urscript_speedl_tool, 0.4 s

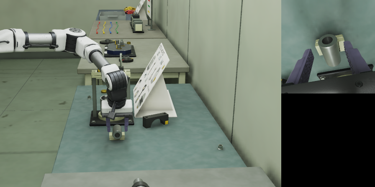R -88 581 1410, -2 94 34, -100 1 -7, 54. Base. Camera 641, 0 30 95, 100 0 0

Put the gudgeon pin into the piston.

speedl(in_tool([0.002, 0.000, 0.057, 0.00, 0.00, 0.00]), a=5)
rq_move(129)
set_base([0.000, 0.000, 0.000])
